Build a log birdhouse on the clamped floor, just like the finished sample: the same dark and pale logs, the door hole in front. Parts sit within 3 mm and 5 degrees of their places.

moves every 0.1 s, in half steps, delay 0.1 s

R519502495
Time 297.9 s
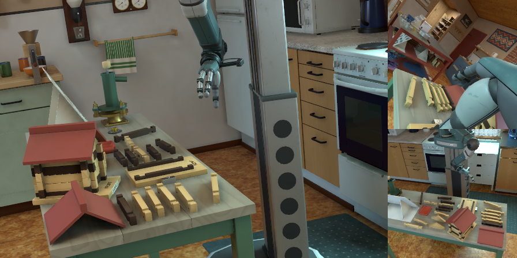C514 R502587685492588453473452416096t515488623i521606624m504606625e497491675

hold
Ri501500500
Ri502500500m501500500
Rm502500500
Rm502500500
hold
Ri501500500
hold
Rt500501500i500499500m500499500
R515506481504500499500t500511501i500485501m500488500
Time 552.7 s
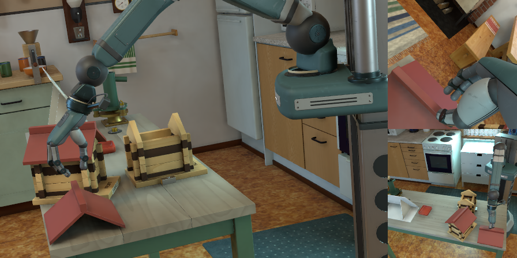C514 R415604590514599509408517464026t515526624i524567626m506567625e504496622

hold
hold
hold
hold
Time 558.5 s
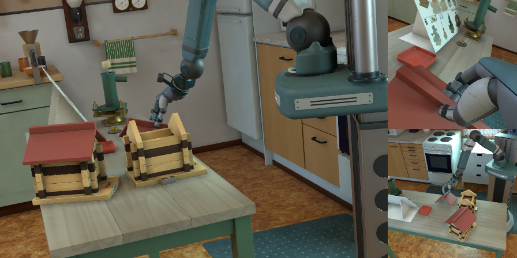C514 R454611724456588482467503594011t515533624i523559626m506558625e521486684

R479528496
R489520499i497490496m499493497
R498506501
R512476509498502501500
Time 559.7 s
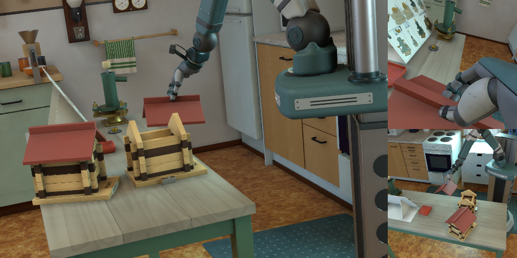C514 R476587738453587489490507599011t514532624i523557625m506558625e546467676

R622422547494524499500
R626420541494526499500t504518494
R628418535494524499500
R629418529494524499500
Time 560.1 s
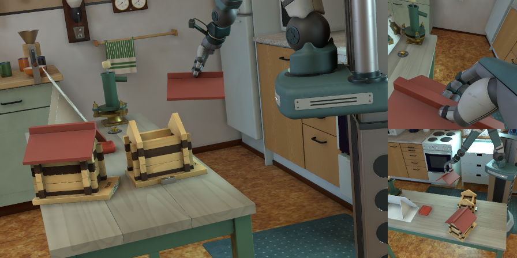C514 R498570746452587495509511599011t514532624i523557625m506558625e561459664

R625422524494524499500
R613432518494520499500
R594446513496516498500
R564470511497508500500
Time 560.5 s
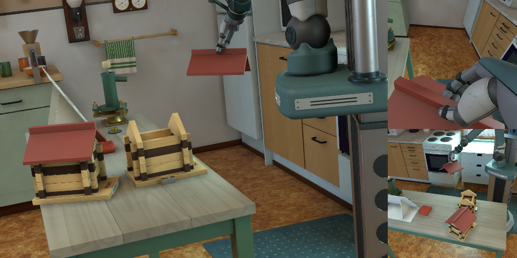C514 R518555748452588500525513596011t514532624i523557625m506558625e570457651

hold
R525500509
R522500508
B499500501
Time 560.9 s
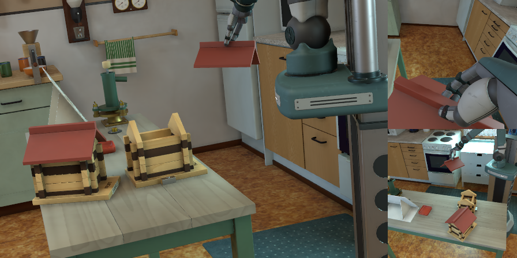C514 R522553749453588501528514595011t514532624i523557625m506558625e571456650

B495500507
Rt505519494 B486500520
B475499536
R522498503 B465498550
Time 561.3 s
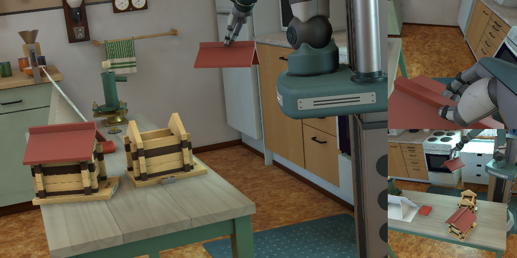C514 R522553747453588500525514596011t515532624i523558625m506558625e576456648

B457497562
R521500507 B452497566
B449497571
B448496574
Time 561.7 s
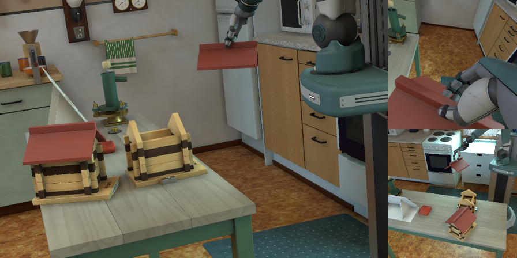C514 R522553732454588491506514599011t515532624i523558625m506558625e594457645

R513502510 B448497572
B450497567
B456497562
B464498552
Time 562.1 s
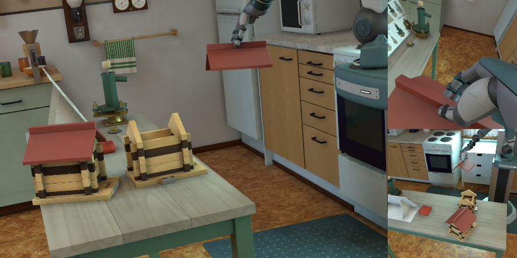C514 R528553719456588480485515598011t515532624i523558625m506558625e613457648

B473499539
R502498496 B483499525
R497504510 B493499512
B503500508
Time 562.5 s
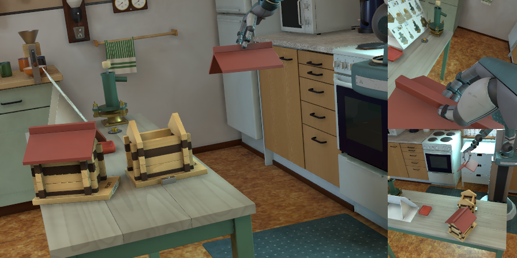C514 R532552711459588476475514596011t515532624i523558625m506558625e621457649

R499500496 B511500517
R499502498 B518500532
B524500544
R499502498 B531501556
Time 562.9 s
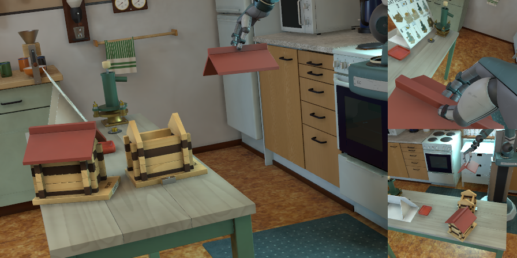C514 R523552702460588474470514594011t515532624i523558625m506558625e615457645

B536502566
R498500497 B540502572
Rt503518494m500494497 B543503576
B544503580
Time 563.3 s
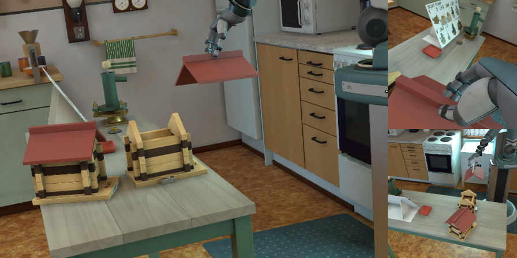C514 R502553671466588467452514587011t515532624i523558625m506558625e602457632

B545503581
B544503579
B543503576
B539503570
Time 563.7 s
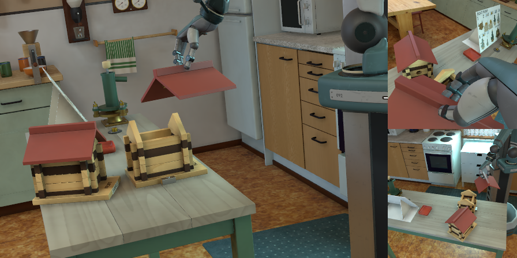C514 R483553629475588460434515573011t515532624i523558625m506559625e594456614

R519494498 B534502560
B528502550
B522501539
B516501526
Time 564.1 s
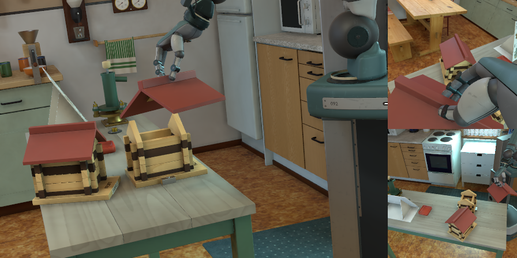C514 R478553596481588456422514561011t515532624i523558625m506559625e593456601

B509501513
R496502505
hold
hold
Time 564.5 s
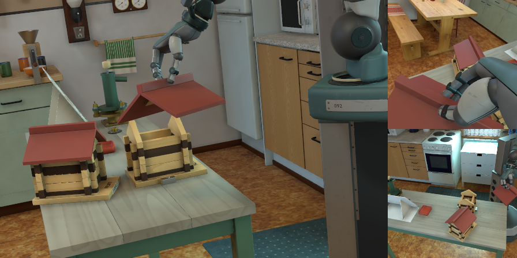C514 R476553589483588456420514558011t515532624i523558625m506559625e591456599

hold
hold
hold
hold
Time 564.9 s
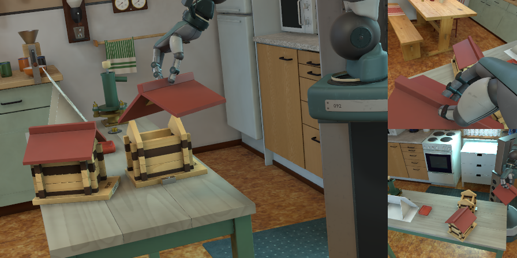C514 R478552589483588456420514558011t515532624i523558625m506559625e591456599

hold
R490492520500504500500
R479484544498510501500
R466492580498520501500
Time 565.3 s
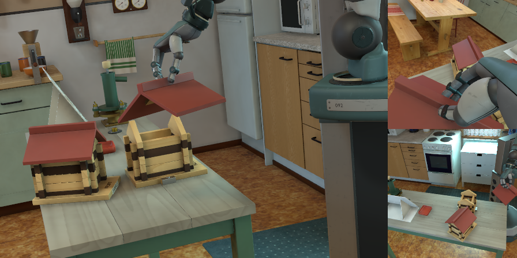C514 R476551592482588456421514560011t515532624i523558625m506559625e589456599

R456506610498526501500
R457516627498528501500
R462518636498530504500
R474518642498530504500
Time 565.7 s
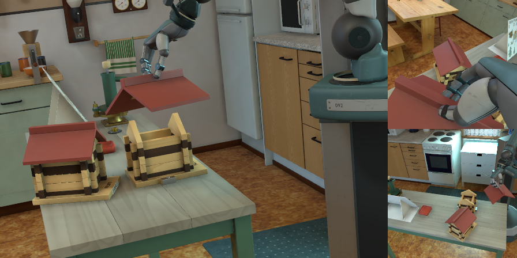C514 R466553612474587459434515573011t515532624i523558625m507559625e578458602

R484518646500528503500
R497520649498528504500
R507522652498528504500
R511532651498526504500
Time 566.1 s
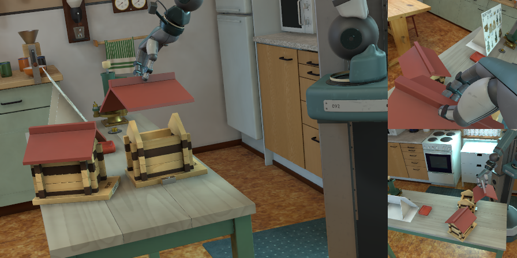C514 R459558639464587465450515586011t515533624i523558625m507559625e569461609

R514544646500524503500
R519560632500520503500
R526572612500516503500
R527568578500510503500
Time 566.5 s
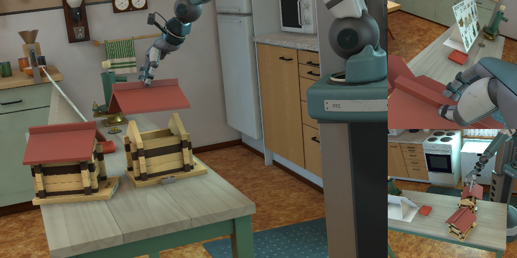C514 R459568664459586471465515593011t515533624i523558625m507559625e559466620

R523554546500504503500
R519530528500502503500
R517510522
hold
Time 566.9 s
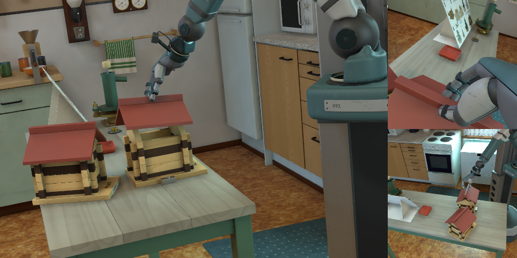C514 R460578669457586473469514594011t515532624i523558625m507559625e555469623

hold
R515504516
R516508518
R516508518
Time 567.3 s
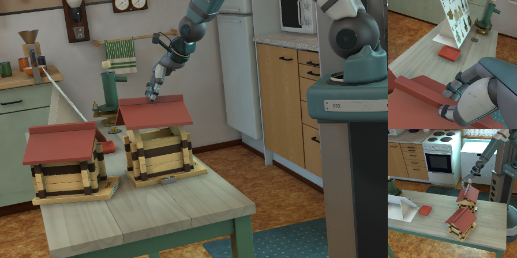C514 R460578670456586473469514594011t515532624i523558625m507559625e555470624

hold
hold
hold
R512502516
R512506516
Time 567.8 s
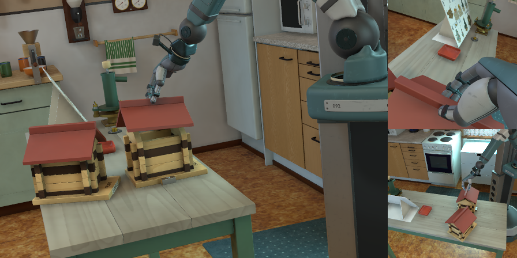C514 R460579670456586473469514594011t515532624i523558625m507559625e554470624

R514516515
R514524515
R518520516
R519512518
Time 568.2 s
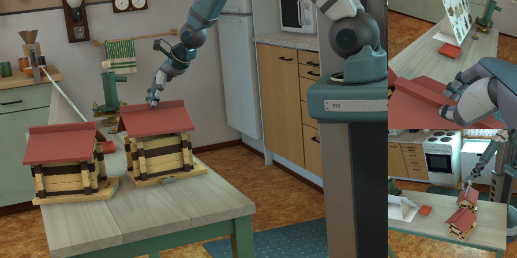C514 R460583670457586473469514594011t515533624i523558625m507559625e552471625

R519504518
R516504518
R512506516498498501500
R509510515
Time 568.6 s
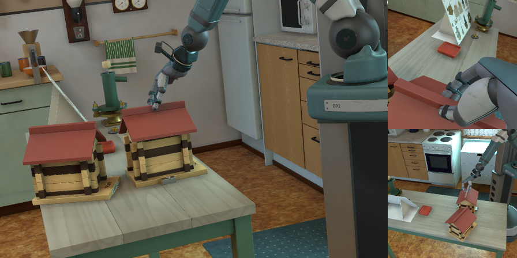C514 R461584670456586473469513594011t515532624i523558625m507559625e552472626

R508512514
R510514513498498501500t503514496i499492497m499495499
R510510513t501505499i500497499m500498500
Rt500499500i500501500m500501500
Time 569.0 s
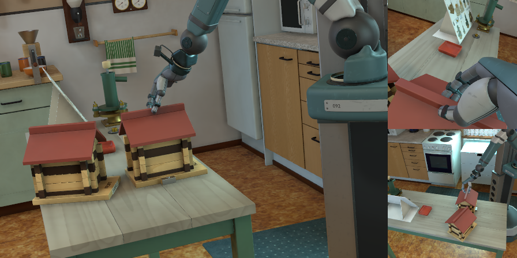C514 R460586670457586473468513594012t515531625i524557625m506558625e551473626

Rt500498500i500504500m500504500
Rt500496499i500506500m500505499
Rt500494499i500509500m500508500
Rt500496500i500507500m500506500
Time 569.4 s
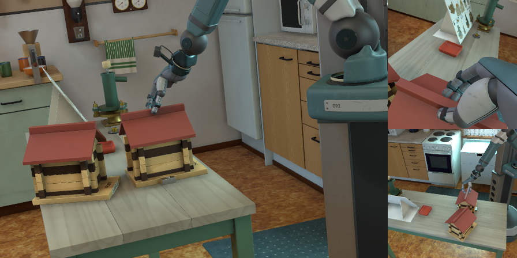C514 R460587669457586473468513594022t515527624i524564625m506564625e550473626

Rt500499500i500504500
Ri500501500
R513498517
hold
hold
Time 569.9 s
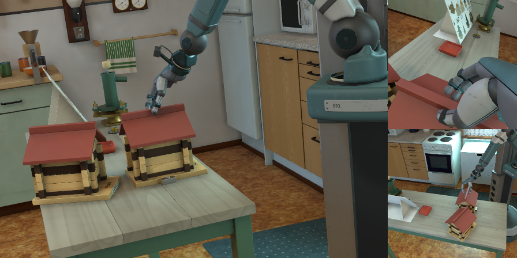C514 R460586669457586473468513594027t515526624i524568625m506568625e551473626

hold
R515474516t500493500i500507500m500507500
R520448512
R547436499i500505500
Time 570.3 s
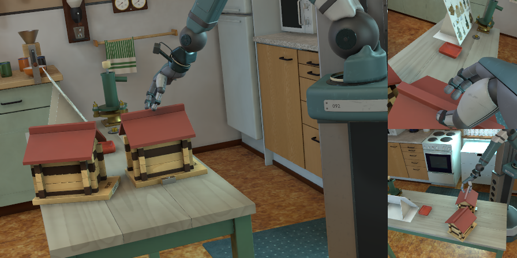C514 R460581669456586473468513594036t515521624i524573625m506573625e554470624

R576438484
R599448471
R608462467500498500500
R596474474
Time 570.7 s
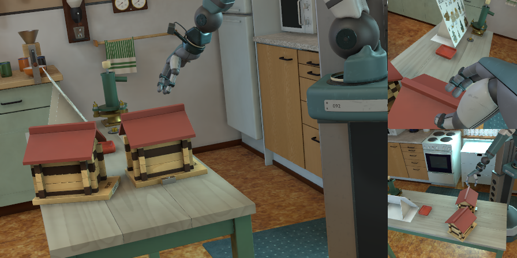C514 R476570661456586474469512594040t515519624i524574625m506575625e570461614

R571482488
R542492502
hold
hold
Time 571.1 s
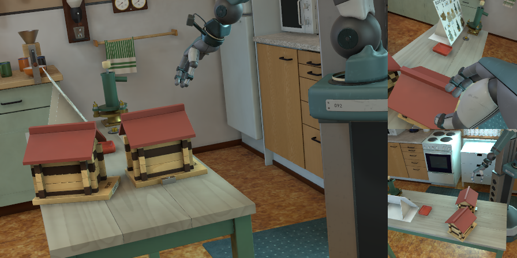C514 R485567657456586474468512594040t515519624i524574625m506575625e577459610

hold
hold
hold
R507504512
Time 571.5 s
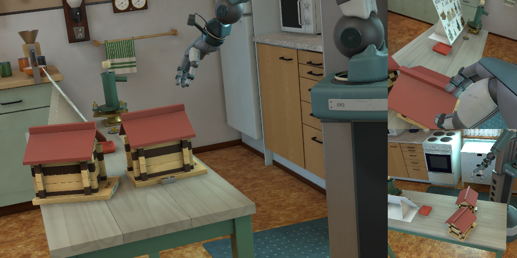C514 R485567658457586474468513594040t515519624i524574625m506575625e576459611

R505506514
R505504514500500500500
hold
hold
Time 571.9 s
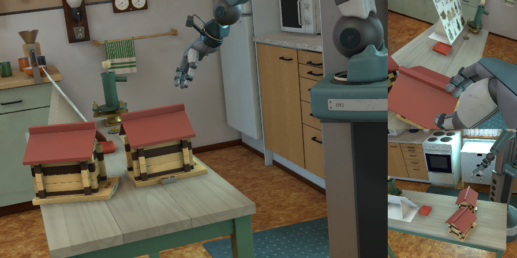C514 R484568658457586474468513594040t515519624i524574625m506575625e575459611

R515500509498500501500
hold
R518498514
hold
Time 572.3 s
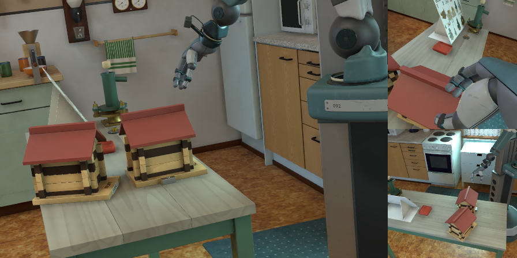C514 R483568657457587474469513594040t515519624i524574625m506575625e577459610

hold
hold
hold
hold
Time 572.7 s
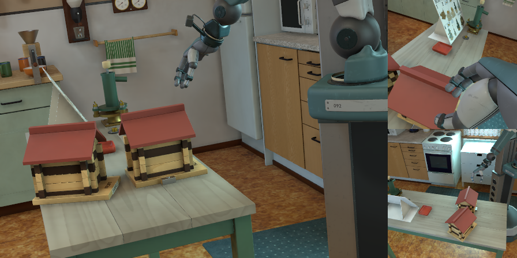C514 R484568657457586474469513594040t515519624i524574625m506575625e577459610

hold
hold
hold
hold
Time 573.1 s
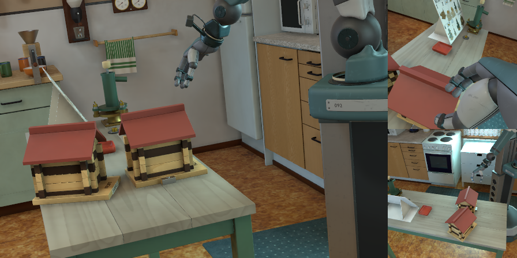C514 R484568657457586474469513594040t515519624i524574625m506575625e576459610

hold
hold
hold
hold
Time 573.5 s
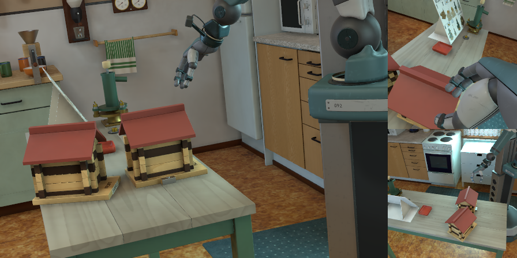C514 R484568657457586474469513594040t515519624i524574625m506575625e576459610

done
